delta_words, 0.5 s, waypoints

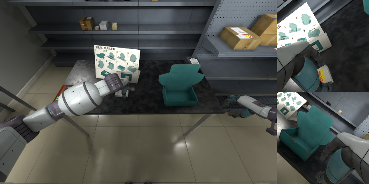R 530 547 302, -8 96 26, -26 -27 93, 36, tips 21 30 154, 30 87 155, 6 86 154. L -97 622 488, 0 100 0, -8 0 -100, 49, tips 22 -20 153, 30 -90 154, 6 -90 155. Base. Head 0 52. Camera 1473, 0 78 62, 100 0 0

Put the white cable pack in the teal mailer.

R right 0 tipaway 0 open 1t500500500m500500501 L right 200 up 2 near 7 ccw 2 close 15t501485498i500508499m500506499 B500500500
